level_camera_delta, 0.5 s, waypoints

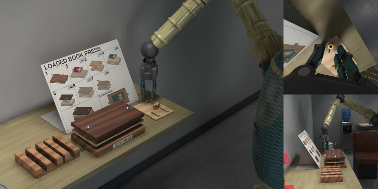R 59 1074 1956, 0 100 0, 98 0 -19, 34. Camera 1139, 1 49 87, 100 -3 0

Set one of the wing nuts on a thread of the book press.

R501534503
